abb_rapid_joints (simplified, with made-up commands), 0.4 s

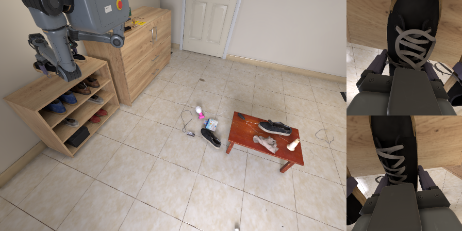R joints 7 2 -26 100 11 -99 15, 463 -103 778, 14 0 -99, 0 -100 0, 70. L joints 6 -1 -19 100 -11 -99 30, 464 97 778, 14 0 -99, 0 -100 0, 87. Torso joints 407. Base. Camera -678 789 1405, 21 -66 -72, -94 -33 3
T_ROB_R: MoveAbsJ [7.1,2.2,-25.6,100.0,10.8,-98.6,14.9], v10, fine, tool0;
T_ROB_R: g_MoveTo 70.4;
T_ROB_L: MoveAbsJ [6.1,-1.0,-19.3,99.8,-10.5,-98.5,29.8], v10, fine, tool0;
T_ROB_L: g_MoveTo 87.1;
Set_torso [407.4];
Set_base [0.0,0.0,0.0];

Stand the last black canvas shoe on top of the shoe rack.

T_ROB_R: MoveAbsJ [7.2,2.2,-25.6,100.2,10.8,-98.6,14.9], v40, fine, tool0;
T_ROB_R: g_MoveTo 61.0;
T_ROB_L: MoveAbsJ [6.2,-1.0,-19.3,99.9,-10.5,-98.5,29.8], v40, fine, tool0;
T_ROB_L: g_MoveTo 47.5;
Set_base [10.7,-2.0,-0.7];
